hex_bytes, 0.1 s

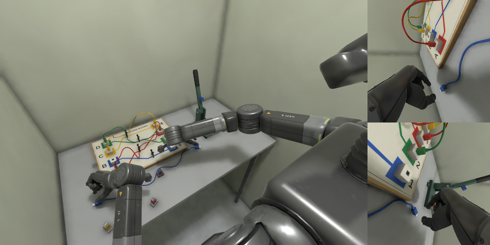R 67 618 616, 67 73 12, -18 0 98, 12, tips 15 27 125, 15 65 125, 6 44 74, -10 40 66, -22 39 59. L -318 618 327, -55 74 -38, 58 0 -82, 12, tips 15 -28 124, 15 -66 125, 6 -43 74, -10 -40 66, -22 -39 60. Base. Camera 674, 1 63 78, 100 -1 0

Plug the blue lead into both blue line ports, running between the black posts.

81F7FC82280C802801E0180080080080080080080080080080080080080080080081A80381D7FB7F7804DF6800800800800800800800800800800800800800800800800800800
